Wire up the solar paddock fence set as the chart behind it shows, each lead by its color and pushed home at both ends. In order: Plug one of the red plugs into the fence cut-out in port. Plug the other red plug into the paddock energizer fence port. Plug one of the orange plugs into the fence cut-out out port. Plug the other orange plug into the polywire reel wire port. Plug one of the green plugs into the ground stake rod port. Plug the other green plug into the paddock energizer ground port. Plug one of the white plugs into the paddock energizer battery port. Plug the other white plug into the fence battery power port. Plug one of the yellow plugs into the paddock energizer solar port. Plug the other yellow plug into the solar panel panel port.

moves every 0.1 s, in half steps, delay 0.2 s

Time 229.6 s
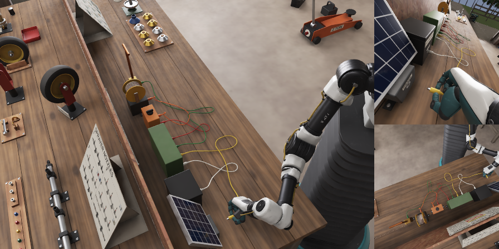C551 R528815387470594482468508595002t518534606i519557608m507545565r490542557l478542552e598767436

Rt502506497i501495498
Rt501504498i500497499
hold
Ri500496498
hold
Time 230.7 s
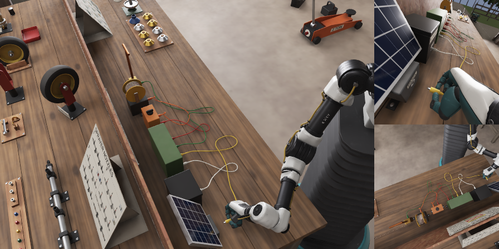C551 R524817385468593480467508594002t519534606i518557608m507545564r490542557l478542552e597766434

R474496489498498504500
R478496491
R485496494
R490494494
R492496494
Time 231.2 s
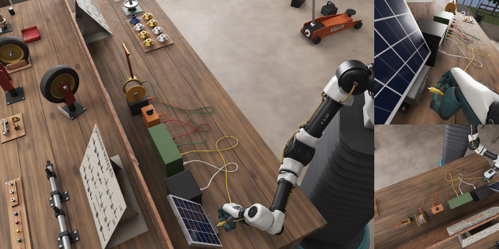C551 R517817382465591478464509593002t519534606i518557608m507545564r490542557l478542552e595764430

hold
hold
Rt501505498i501495497
Rt501506498i501494497
R500496500t501507497i501494496m500500499r500501499
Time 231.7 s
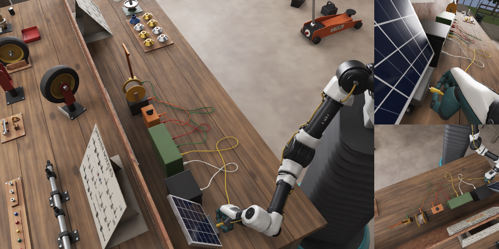C551 R516817381465591478464509593002t518534606i518557608m507545564r490542557l478542552e594763429

Ri502493496l500500499
Rt501508496i502492495
Rt502514493i503487493m500500501l501500500
Rt502519489i503482488l500500501
R500496500t503520488m499500500
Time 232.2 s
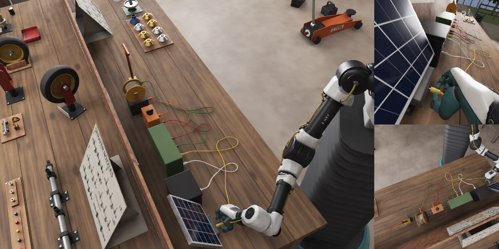C551 R516817381465591478464509593001t518535606i519557608m507545563r490543556l478542551e594763429

R498496499t503520488i504481487m500500499
R497496497l500500499
R496494494
R493494491
R489494489
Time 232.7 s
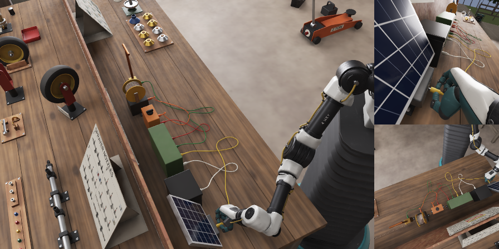C551 R515817381465591478464508593000t518535606i519557608m507545563r490543556l478542551e594762428

R486492486
R485492485
R485492485
R486492486
hold
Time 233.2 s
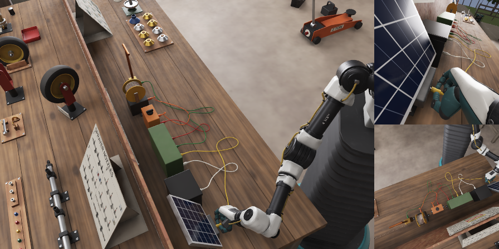C551 R514817380465591478464508593000t517536606i519557608m507545563r490543556l478542551e593760425

hold
R495494491
R500494496
R504496500
R506496502t503515492i503484490
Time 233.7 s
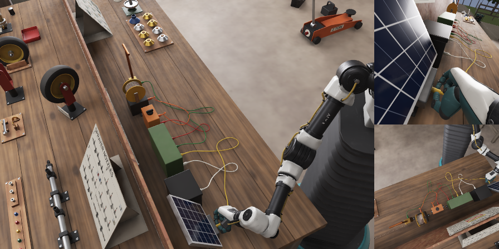C551 R514817380465591478464509593000t517536606i519557608m507545563r490543556l478542551e593761426

R506496502t501505497i501494497
Rt499499500i500501500
Rt499497501i499503500
Rt499495501i499505500
Rt499492500i499507499m500499505r500498503l501499504
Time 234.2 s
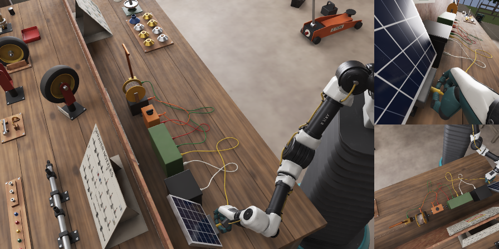C551 R514817380465591478464509593003t518534606i518559609m507545563r490543556l478542551e593761427

Rt500495500i499506499m500499506r500499503l500499503
R504496502t501498499i500503499m499500507r500498506l501498506
Rt501501500m499500506r500499503l500499503
Rt500501500i500499500m500500505r500500502
Rr500500502l500500502
